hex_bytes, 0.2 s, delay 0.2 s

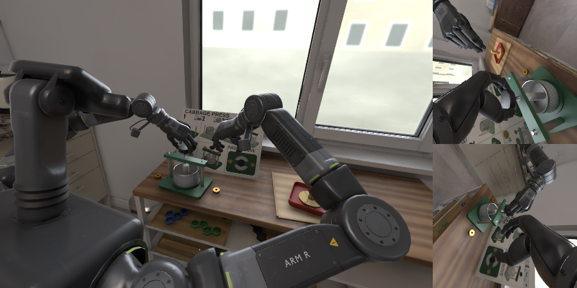R 53 297 590, 19 86 47, -92 0 39, 43, tips 15 18 124, 24 75 125, 7 76 125, -10 40 66, -21 40 59. L -116 354 702, 18 87 45, -92 -1 38, 43, tips 16 -16 124, 24 -75 125, 7 -74 125, -10 -43 56, -22 -42 51. Base. Camera 539, 1 43 90, 100 -3 0

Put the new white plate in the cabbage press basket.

8008008008008008008DB800800800800800800800800800800800800800800800816806818800800800B4E800800800800800800800800800800800800800800800800800800
